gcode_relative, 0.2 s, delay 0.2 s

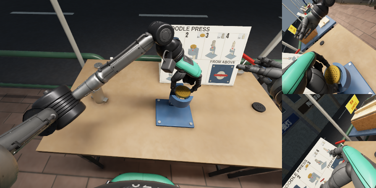R 481 -353 260, 85 51 -16, 50 -86 -9, 96, tips 15 -12 123, 21 106 124, 4 106 125, -13 107 122, -28 104 102. L 417 -132 184, 0 -1 -100, 2 100 -1, 33, tips 17 -14 124, 15 -79 125, 6 -45 63, -10 -43 56, -22 -42 51. Base. Head 3 47. Camera 112 4 522, 63 4 -78, 6 -100 0

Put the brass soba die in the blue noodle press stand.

T2 G91 G1 X0.2 Y0.1 Z-10.1 A0.0 B0.0 C0.0 S17.6
